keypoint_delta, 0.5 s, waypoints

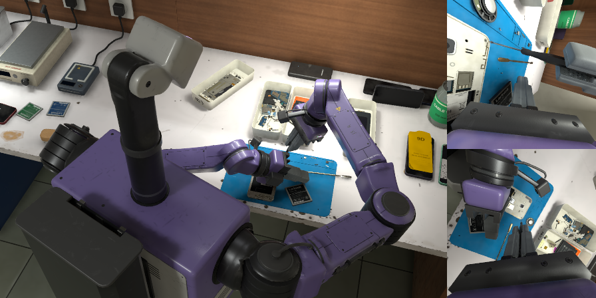R 183 1068 961, -30 95 12, -42 -24 87, 7. L 213 1132 902, 88 47 7, 47 -88 -5, 0. Base. Camera 1165, 0 75 66, 100 0 0

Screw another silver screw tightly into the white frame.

R438489526578506486565519458 L500500500 B500500500
